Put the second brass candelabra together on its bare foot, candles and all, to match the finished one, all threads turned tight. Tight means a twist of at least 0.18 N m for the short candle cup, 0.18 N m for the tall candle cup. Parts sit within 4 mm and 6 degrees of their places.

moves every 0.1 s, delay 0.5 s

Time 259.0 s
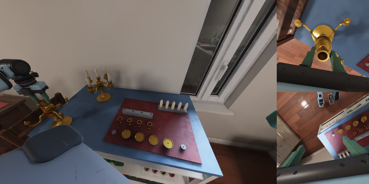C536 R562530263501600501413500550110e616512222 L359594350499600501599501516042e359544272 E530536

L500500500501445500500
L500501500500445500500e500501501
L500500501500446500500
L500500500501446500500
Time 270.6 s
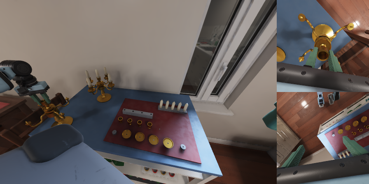C536 R563531263501600501413500550110e617513223 L360596350500600501403500475030e360544273 E530536

L500500501500552501500
L500500501500552501500
L500500501500551501500
L500500501500551501500e500503500
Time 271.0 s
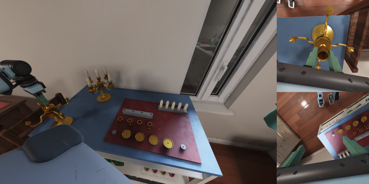C536 R563531263501600501413500550110e616513223 L360595350500600501413499550030e360544273 E530536

L500500501500551501500
L500500501500545501500
L500500501500538500500
L500500501500531500500
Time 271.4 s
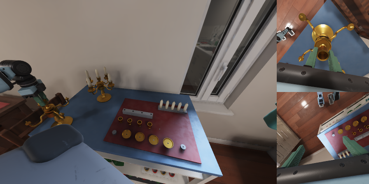C536 R563531263501600501413500550110e616513223 L360595350500600501483499598030e360544273 E530536

L500500501500523500500
L500500501500514500500
L500500501500508500500
L500500501500505500500
